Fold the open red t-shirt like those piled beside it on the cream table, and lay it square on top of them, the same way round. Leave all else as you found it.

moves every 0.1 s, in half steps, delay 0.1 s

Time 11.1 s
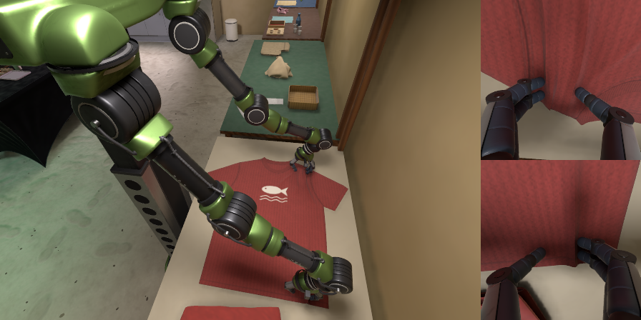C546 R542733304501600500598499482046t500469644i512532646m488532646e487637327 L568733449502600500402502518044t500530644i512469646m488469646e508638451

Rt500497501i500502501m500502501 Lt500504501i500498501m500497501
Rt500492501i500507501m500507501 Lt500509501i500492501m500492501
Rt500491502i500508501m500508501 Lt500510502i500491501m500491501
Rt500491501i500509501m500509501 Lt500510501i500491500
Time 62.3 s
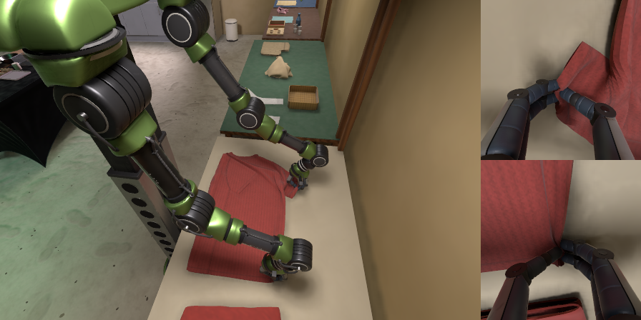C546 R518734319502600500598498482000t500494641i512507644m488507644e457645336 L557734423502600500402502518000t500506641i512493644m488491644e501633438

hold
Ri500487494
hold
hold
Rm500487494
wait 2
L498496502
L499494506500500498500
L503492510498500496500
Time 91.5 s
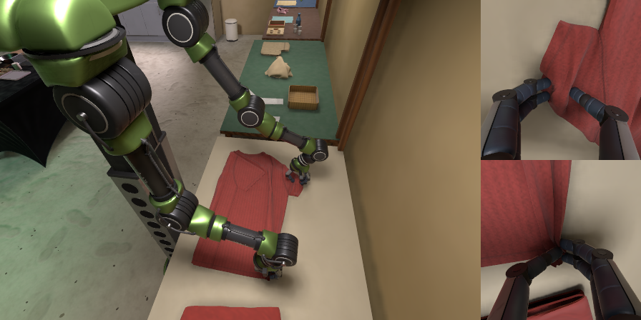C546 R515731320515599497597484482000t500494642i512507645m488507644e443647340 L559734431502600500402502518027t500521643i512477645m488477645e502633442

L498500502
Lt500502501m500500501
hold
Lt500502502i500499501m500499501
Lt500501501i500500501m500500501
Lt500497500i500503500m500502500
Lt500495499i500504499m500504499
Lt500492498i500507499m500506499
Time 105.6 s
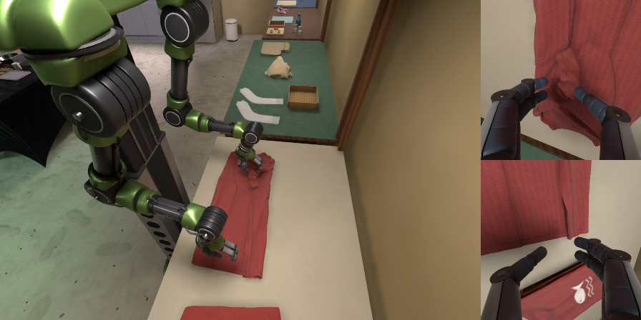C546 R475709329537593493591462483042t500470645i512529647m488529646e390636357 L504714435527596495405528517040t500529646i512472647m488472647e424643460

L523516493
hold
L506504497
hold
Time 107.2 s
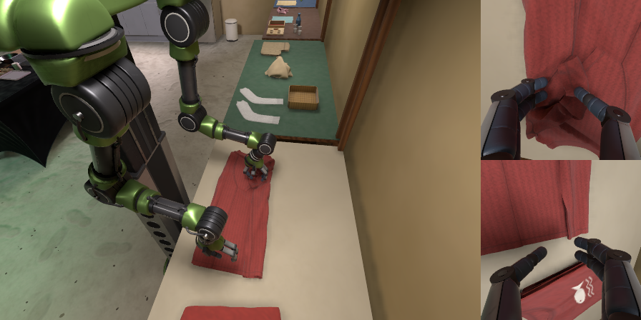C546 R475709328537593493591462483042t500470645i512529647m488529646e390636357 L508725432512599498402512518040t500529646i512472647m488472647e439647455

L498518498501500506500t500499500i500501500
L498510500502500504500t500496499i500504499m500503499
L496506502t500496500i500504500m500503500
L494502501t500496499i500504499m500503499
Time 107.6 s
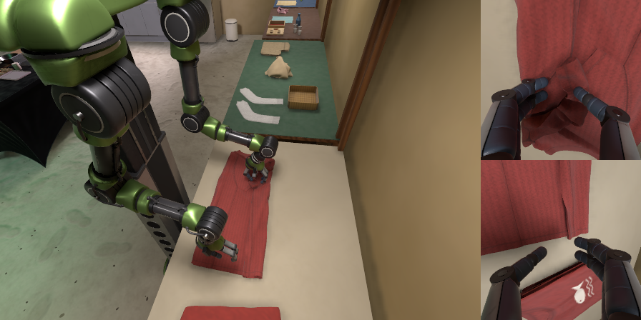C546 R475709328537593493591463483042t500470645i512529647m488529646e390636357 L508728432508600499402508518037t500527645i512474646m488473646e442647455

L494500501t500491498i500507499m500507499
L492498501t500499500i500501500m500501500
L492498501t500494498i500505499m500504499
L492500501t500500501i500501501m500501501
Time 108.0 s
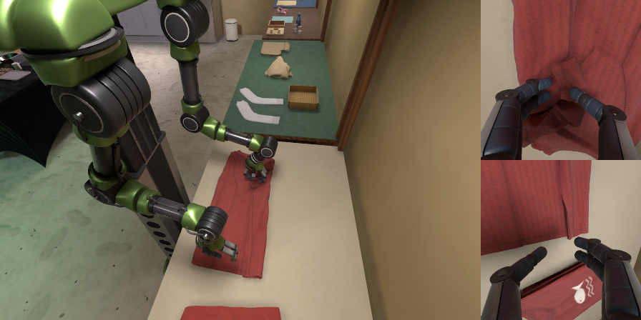C546 R475709329537593493591463483042t500470645i512529647m488529646e390636357 L507728432508600499402508518027t500522644i512478646m488478646e441647455

L494500501t500498500i500502500m500502500
L494500501t500492498i500506498m500507499
L494498501t500498501i500504500m500504500
L494498501t500498502m500503501
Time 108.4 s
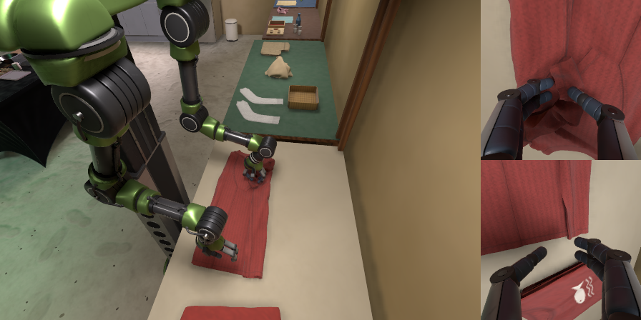C546 R475709328537593493591462483042t500470645i512529647m488529646e390636357 L506729432508600499402508518018t500517643i512482645m488481645e441647455

L494500501t500500502i500502501m500502501
L494500501t500498501i500503501m500503501
L494500501t500495498i500504499m500504499
L494498501t500497500i500502500m500503500
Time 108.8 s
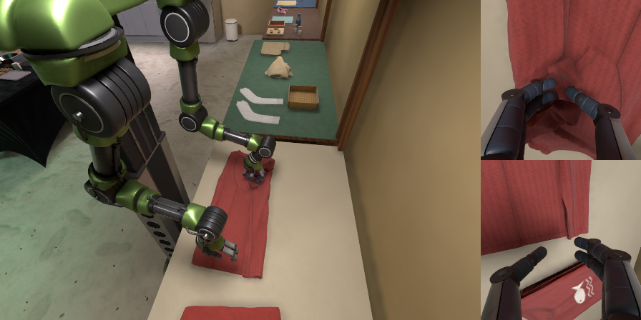C546 R475709329537593493591462483042t500470645i512529647m488529646e390636357 L505728432508600499402508518014t500516646i512485646m488484647e440647455

L492498501t500494498i500504499m500504499
Lt500487495i500509497m500510497
L492500501t500480489i500516493m500516493
L494500501t500482490i500515493m500515493
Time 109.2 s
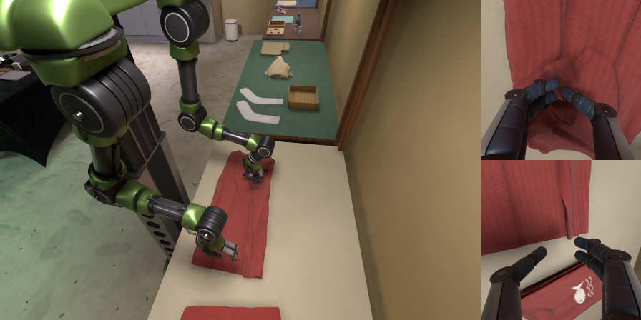C546 R475709329537593493591462483042t500470645i512529647m488529646e390636357 L504728432508600499402508518000t500506642i512491645m488491645e439647456

L494500501t500488494m500512495
Li500508497
Li500508497
Li500509497m500512495
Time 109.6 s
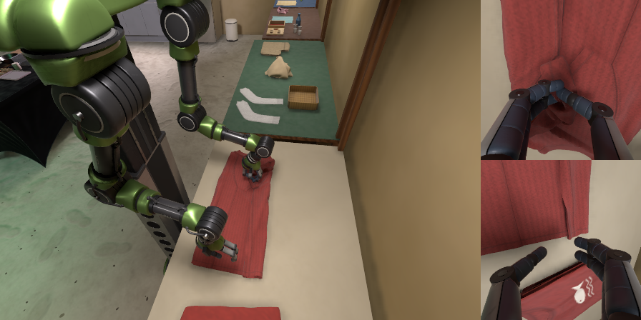C546 R475709329537593493591462483042t500470645i512529647m488529646e390636357 L503728432508600499402508518000t500502640i512496643m488493644e438647456

Lt500489494
Li500509496m500513494
Lt500488494
hold
Li500509496
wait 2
L498496502i500510495
L498492502498500498500m500514494
L496488502499500494500
L494484501497500490500
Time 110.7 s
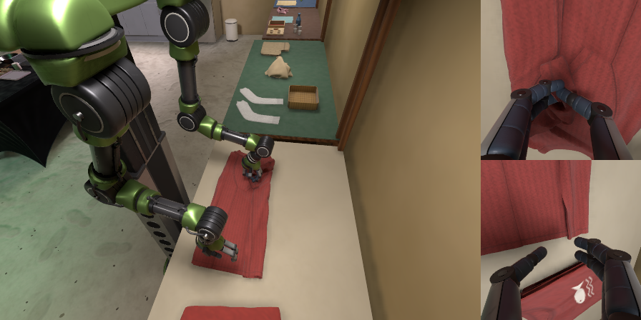C546 R475709329537593493591463483042t500470645i512529647m488529646e390636357 L503728432508600499402508518000t500502641i512497643m488493645e438647456

L492480503498500486500t500487493
L487476505498500484500
L485476504496500481500
L481478504496500481500
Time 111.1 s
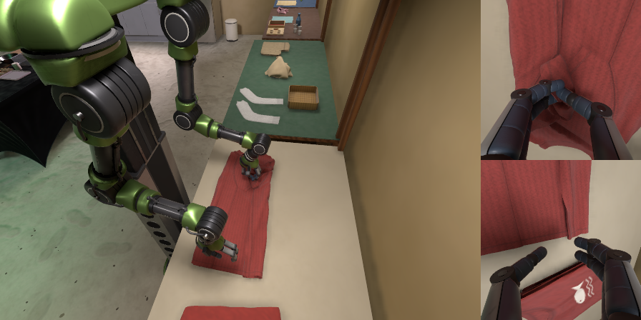C546 R475709329537593493591463483042t500470645i512529647m488529646e390636357 L502725433514599497403514518000t500502641i512497643m488494645e433646458

L479480506496500481500i500510495
L475482507496500481500
L471486509496500481500
L467488510496500481500
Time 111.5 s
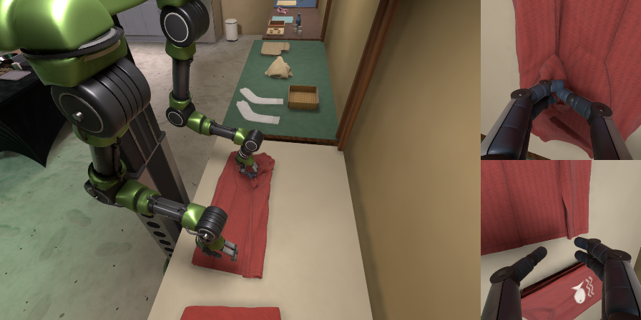C546 R475709329537593493591462483042t500470645i512529647m488529646e390636357 L500722433524597496405524517000t500501641i512497643m488493645e425643461

L465492510498500484500
L464494512498500484500
L464500512498500486500
L462506512496500485500
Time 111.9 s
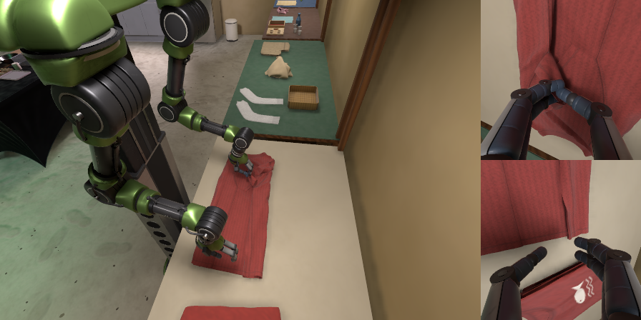C546 R475709329537593493591462483042t500470645i512529647m488529646e390636357 L495720435533594494407533517000t500501641i512497643m488493645e416639466

L462510512496500485500
L462516512497500488500
L465520510497500488500
L467524510497500490500
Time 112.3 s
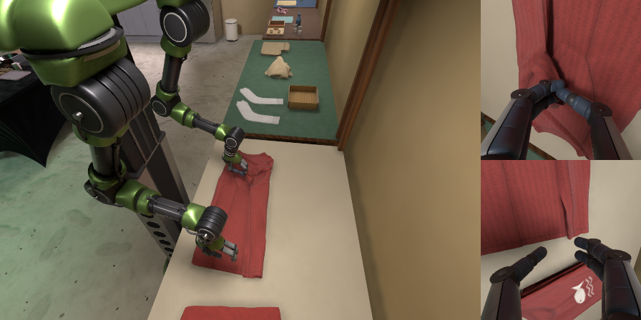C546 R475709329537593493591462483042t500470645i512529647m488529646e390636357 L489722437540591493410541516000t500501641i512497643m488494645e408635470

L473526509497500490500
L477524507499500492500
L485522504
L488518503500500496500
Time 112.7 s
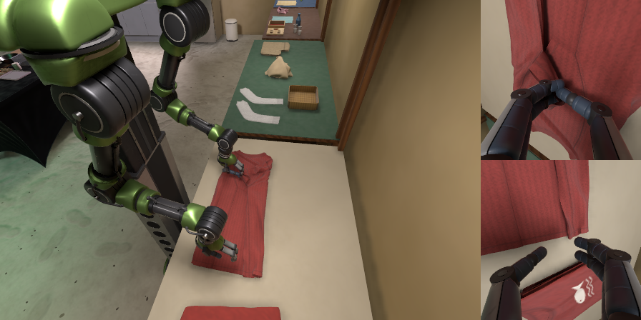C546 R475709329537593493591462483042t500470645i512529647m488529646e390636357 L485726438545589492413546516000t500501641i512497643m488494645e405632475

hold
hold
hold
hold
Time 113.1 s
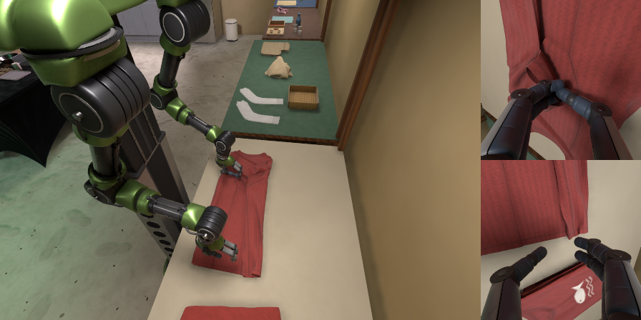C546 R475709329537593493591462483042t500470645i512529647m488529646e390636357 L483728438546588492413547516000t500501641i512497643m488494645e405631477

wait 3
L500500500500500502500t500490495i500508497m500512495
Lt500500499i500500499m500504498
L498498502500500504500t500510503i500492502m500495501
L496498502502500504500t500513505i500490503m500493502
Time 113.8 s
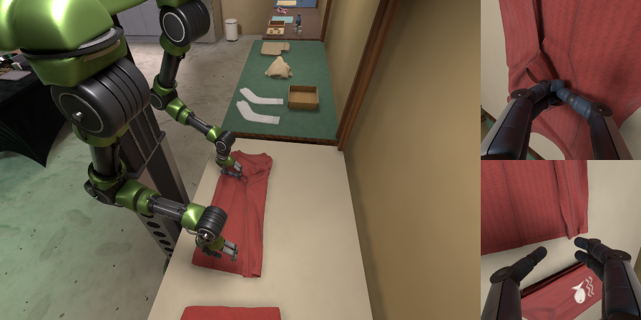C546 R475709329537593493591462483042t500470645i512529647m488529646e390636357 L483728438546588492413547516000t500502641i512496644m488494645e405631476

L496498502501500506500t500518505i500488503m500488502
Lt500511503i500493502m500492501
L498498500501500506500t500508500i500492500m500492500
L498498500t500502500i500496500m500497500
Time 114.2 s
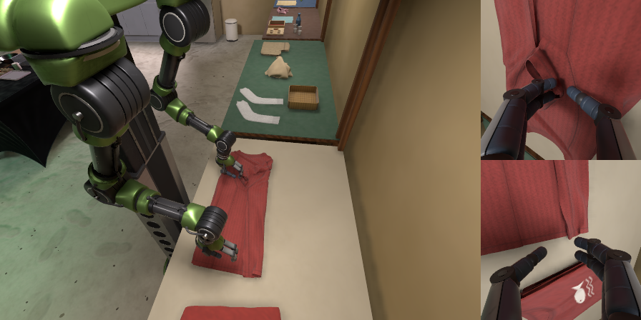C546 R475709329537593493591462483042t500470645i512529647m488529646e390636357 L483727439544590492412544516018t500519646i512485647m488483647e405632475

L496498500501500506500t500505500i500493500m500494500
L496498500t500503500m500496500
L496494502502500504500t500510500i500489500m500489500
L496488502502500504500
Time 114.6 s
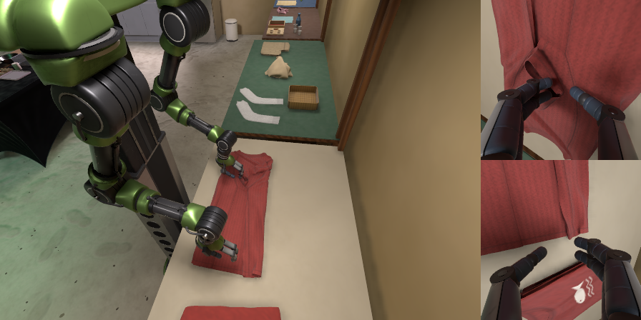C546 R475709329537593493591462483042t500470645i512529647m488529646e390636357 L482727438541591493411542516028t500523646i512478647m488478647e406632475

L494480501502500504500m500493500
L492474501501500506500
L490468501
L492464499500500504500
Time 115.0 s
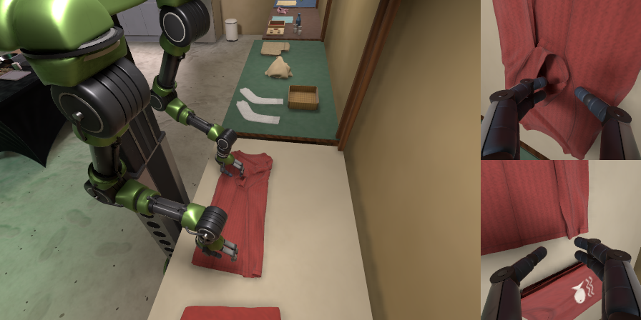C546 R475709329537593493591462483042t500470645i512529647m488529646e390636357 L481724439539592493410539516043t500530646i512470647m488470647e405632475

L494460497
L497458496
L499458492
L499460488
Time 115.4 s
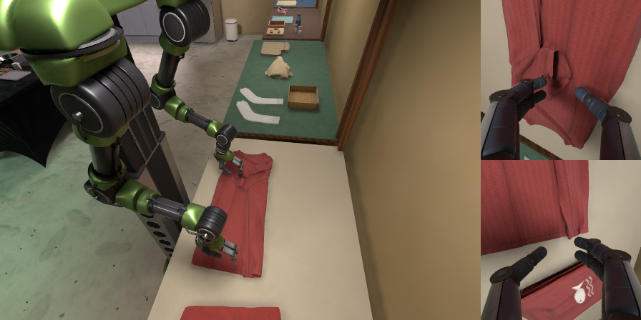C546 R475709329537593493591462483042t500470645i512529647m488529646e390636357 L480718438538592493409538516044t500531646i512470647m488470647e403630476

L500460484
L502460482500500498500
L502462480500500496500
L505466478
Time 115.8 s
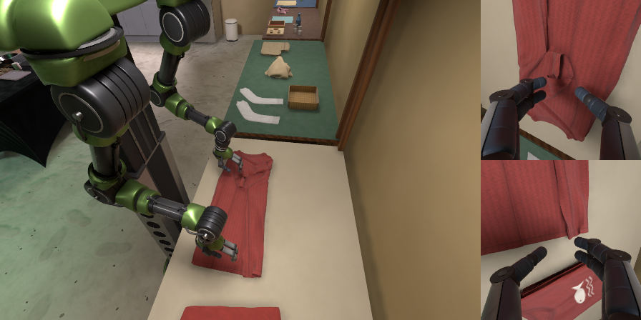C546 R475709329537593493591462483042t500470645i512529647m488529646e390636357 L480712436538592493409539516044t500531646i512470647m488470647e404630480

L504472480498500496500
L504478484
hold
hold
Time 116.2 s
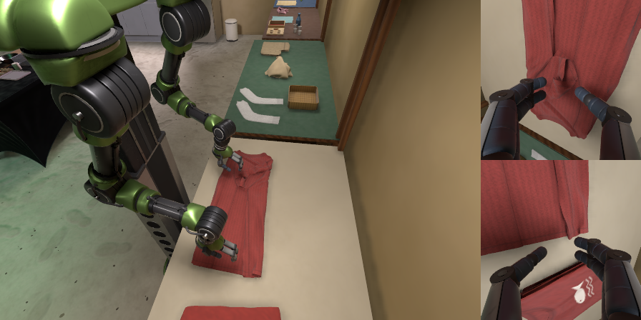C546 R475709329537593493591462483042t500470645i512529647m488529646e390636357 L481707433540591493410541516044t500531646i512470647m488470647e408630485

hold
hold
B500499501
B496493509
B490482525
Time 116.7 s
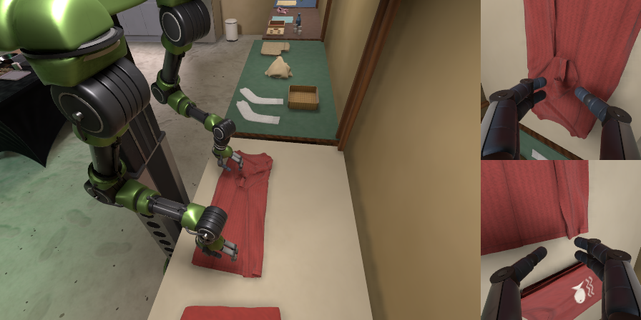C546 R475708329537593493591462484042t500470645i512529647m488529646e390636357 L481707433540591493410541516044t500531646i512470647m488470647e408630485

B484469543
B479457557
L493496489 B475450566
B474448569
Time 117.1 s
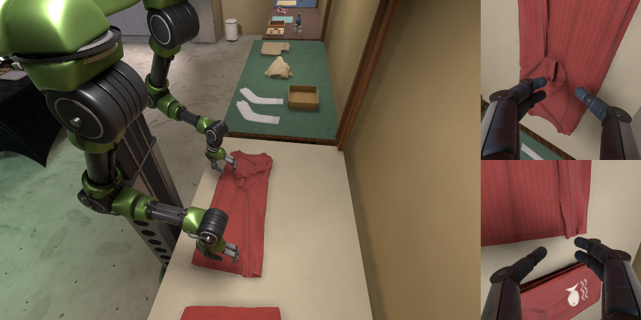C546 R476708325537593497593463494042t500470645i512529647m488529646e388636345 L470707430540592497409540506044t500531646i512470647m488470647e392630474

B476450567
L504502502500500500500 B479456558
B484467546
B490480529
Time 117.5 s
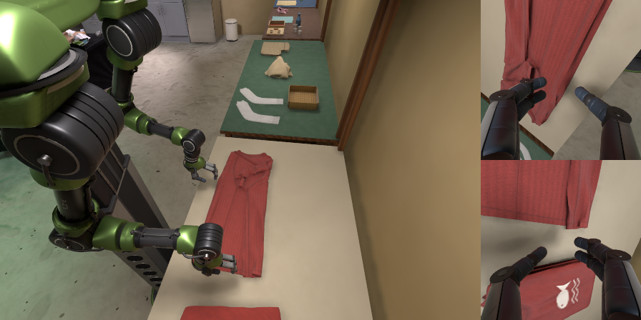C546 R475708316538593505592462511042t500470645i512529647m488529646e386636319 L450707417541591505409541489044t500531646i512470647m488470647e365630447

hold
hold
hold
hold
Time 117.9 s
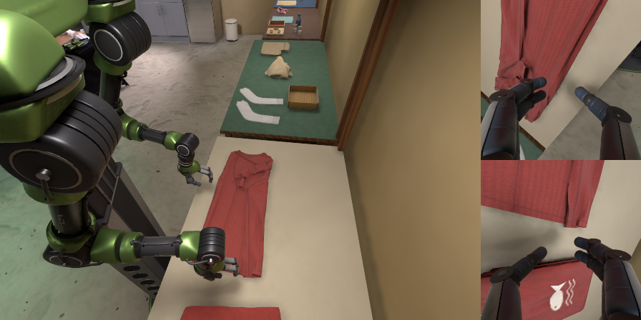C546 R476709314537593506591462516042t500470645i512529647m488529646e387636313 L446707415540591507410541485044t500531646i512470647m488470647e360630439

hold
hold
hold
hold
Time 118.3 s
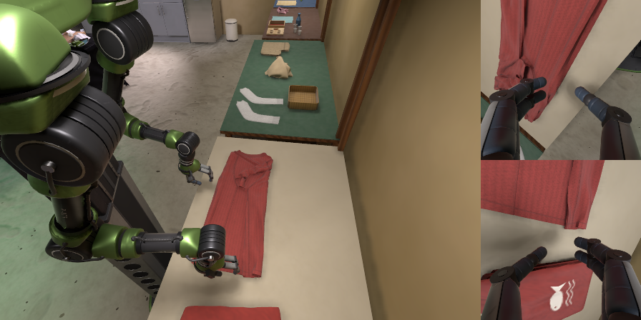C546 R476708315537593506591462515042t500470645i512529647m488529646e387636313 L446707415540591507410541485044t500531646i512470647m488470647e360630440

hold
hold
R504500502500498500500t500498500i500502500m500502500 L503500494500498500500t500501500i500499500m500499500
R506500501500494500500 L502500484500494502500
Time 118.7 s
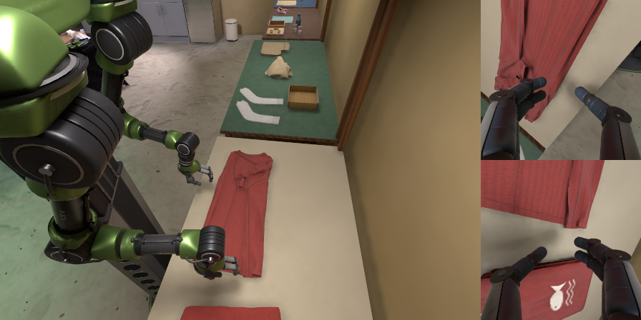C546 R476709315537593506591462515042t500470645i512529647m488529646e387636313 L446707415540591507410541485044t500531646i512470647m488470647e360630439

R512502499500488500500i500502500m500502500 L503500472500490504500
R516502500500484502500 L505502462499484506500t500501500
R520504502500480502500 L508502455499480506500
R524504505500476502500 L509504445497476508500
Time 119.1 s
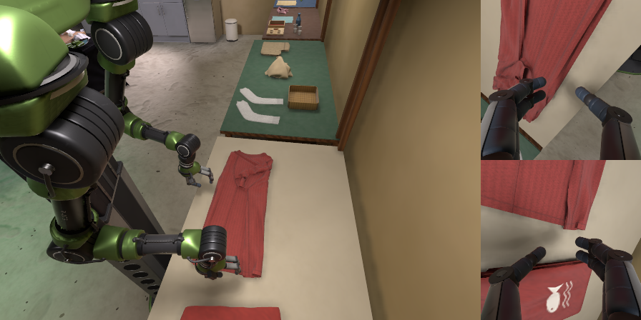C546 R477709315537593508591463520045t500468645i512530647m488530646e388637313 L447707412539592508410540481045t500531646i512470647m488469647e363631443

R528504505500470502500 L508504432497472508500
R530506506500468504500 L507506424497470510500
R534506506498466504500 L506506418495466511500
R534508506498464504500 L506506416495466511500
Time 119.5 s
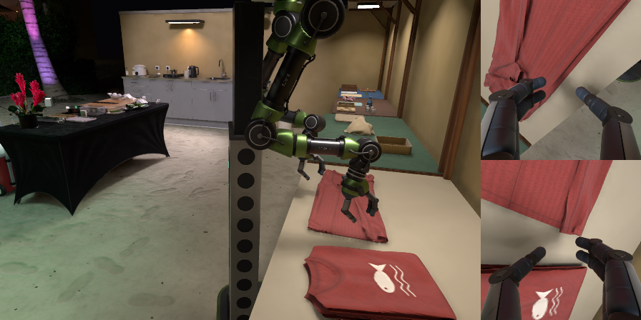C518 R606630501535593509591464522045t500468645i512531647m488531646e518560509 L583628591535593508409536479046t500532646i512469647m488469647e516556646

R534508502498464504500 L496508418496464512500
R532508502498464506500 L494508418494464510500
R532508504498464506500 L492510418494464510500
R530510504496464506500 L490510420494466510500
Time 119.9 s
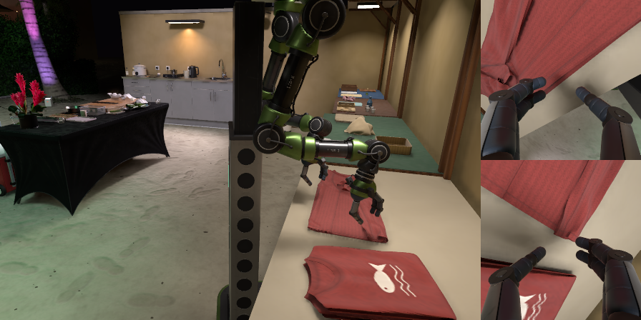C518 R611631502531594514586466539045t500468645i512531647m488531646e524562507 L583630578528595513413530461046t500532646i512469647m488469647e527561643

R528510504496464506500 L490510420494466510500
R528510504496464506500 L488510422492464510500
R528510506496462506500 L486510422492464510500
R528510508496462506500 L486510422490462510500
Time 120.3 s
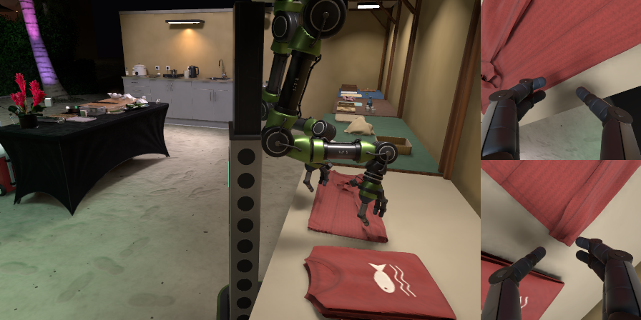C518 R616633502524595518577470556045t500468645i512531647m488531646e530564506 L582631566520597514421525444046t500532646i512469647m488469647e535564638

R528512508494462506500 L484512422490462510500
R528512508492462506500 L484512422490462510500
R528514508492462506500 L484514424490464510500
R528514508490464506500 L484516424490464508500
